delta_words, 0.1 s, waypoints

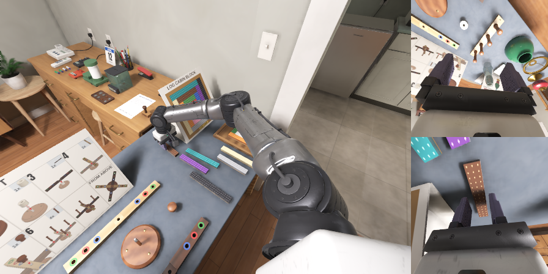R -187 668 575, 0 100 0, -67 0 -75, 37. L -322 376 -59, 0 100 0, -19 0 -98, 94. Base. Head -79 47. Camera 711, 0 73 68, 100 0 0

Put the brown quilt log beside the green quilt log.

R right 1 down 15 L right 0 B500500500
